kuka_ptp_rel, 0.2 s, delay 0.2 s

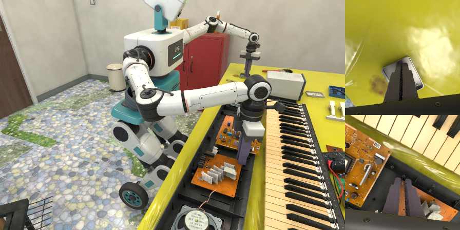R joints 76 53 -64 78 -101 102 3, 527 -389 36, 0 0 -100, 32 -95 0, 11. L joints -58 120 30 59 121 -73 57, 476 591 14, 0 0 -100, 95 -33 0, 3. Torso joints 199. Base. Camera 506 -974 516, -32 81 -50, 93 36 0

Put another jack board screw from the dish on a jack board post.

R: PTP_REL {A1 0.21, A2 -0.02, A3 0.05, A4 -0.02, A5 0.05, A6 0.24, A7 0.01}
L: PTP_REL {A1 0.21, A2 0.00, A3 -0.02, A4 0.01, A5 -0.05, A6 -0.18, A7 0.02}
L: GRIP(6.0)
